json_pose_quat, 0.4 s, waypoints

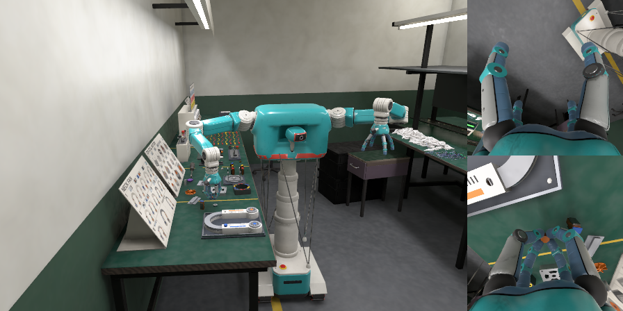R 459 -458 872, 0 0 -100, -86 -51 -1, 11, tips 0 -11 123, 12 0 123, 0 13 123, -12 0 123. L 394 360 1071, 0 0 -100, 0 -100 0, 126, tips 0 73 123, 73 0 123, 0 -73 123, -73 0 123. Base. Camera 1872 -388 1516, -96 2 -30, 3 100 -2
{"right": {"position": [0.459, -0.458, 0.872], "rotation": [0.002, -0.869, 0.494, -0.001], "gripper": 0.011, "thumb": [0.000, -0.011, 0.123], "index": [0.012, 0.000, 0.123], "middle": [0.000, 0.013, 0.123], "ring": [-0.012, 0.000, 0.123]}, "left": {"position": [0.394, 0.360, 1.071], "rotation": [0.000, -1.000, -0.001, 0.001], "gripper": 0.126, "thumb": [0.000, 0.073, 0.123], "index": [0.073, 0.000, 0.123], "middle": [0.000, -0.073, 0.123], "ring": [-0.073, 0.000, 0.123]}, "base": [0.000, 0.000, 0.000]}

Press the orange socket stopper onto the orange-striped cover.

{"right": {"position": [0.492, -0.437, 0.899], "rotation": [0.003, -0.949, 0.317, -0.001], "gripper": 0.000, "thumb": [0.000, -0.007, 0.121], "index": [0.006, 0.000, 0.120], "middle": [0.000, 0.007, 0.120], "ring": [-0.006, 0.000, 0.120]}, "base": [-0.001, 0.000, 0.001]}
